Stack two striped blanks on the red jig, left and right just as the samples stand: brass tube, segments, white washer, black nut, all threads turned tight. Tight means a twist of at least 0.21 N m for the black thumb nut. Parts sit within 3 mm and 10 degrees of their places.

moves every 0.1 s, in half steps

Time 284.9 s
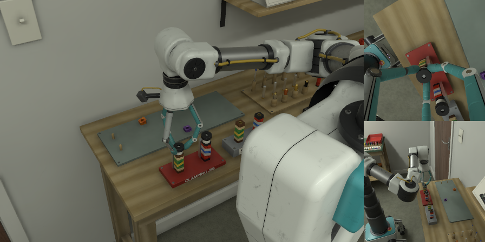C538 R490667428500600499543501590022t500484698i514505698m485514699e580606441

hold
hold
hold
R501498497t501522492i467502488
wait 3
R501498497500500500500
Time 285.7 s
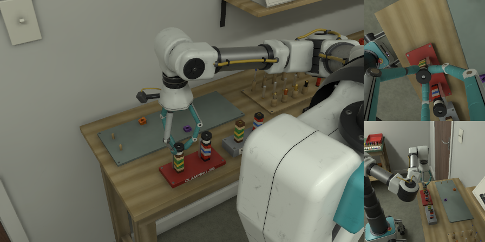C538 R490667428500600499539501592022t500484698i513507698m483513700e580606441

hold
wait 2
Rt500516495i478498493m518475490
R502496495t500505499i493500498m505492498
R502496495500504500500t500499500i500501500m499500500
R502496495t500499500i500502500m498500500
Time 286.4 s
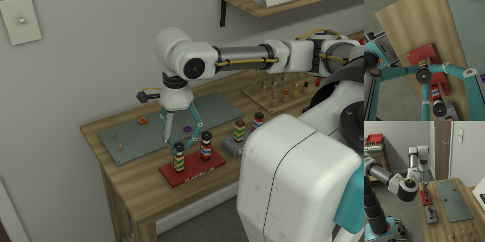C538 R490667428500600499538501592025t500482699i515507699m483515700e580606441

Rt500498500i500502500m497500500
Rt500498500i500502500
Rt500494500i506505500m495502500
Rt500488500i513510500m490504500
Rt500484501i517511500m487505500
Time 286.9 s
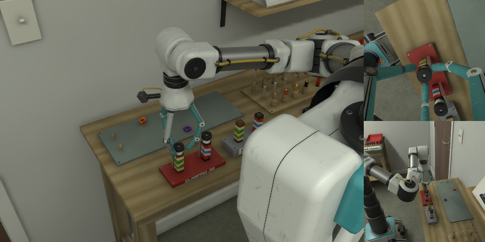C538 R491667427500600499539501592042t500474699i523513699m475517700e580606441

Ri510506501m492502500
Ri504502500
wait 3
R499496498
R499492498
R499484498
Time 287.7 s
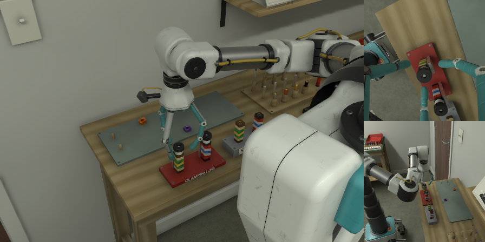C538 R491667427500600499539501592062t500463700i533519699m467519700e580606441

R501466496
R501446496
R501424497e499458515
R499412498e497436522
R499418498e499434522
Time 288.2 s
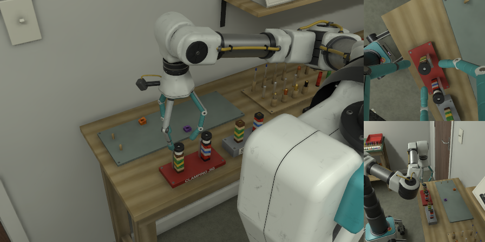C538 R491656428500600499539501592062t500463700i533519699m467519700e579600443

R499436496e500440517
R499460496500500500500e501460510
hold
hold
hold
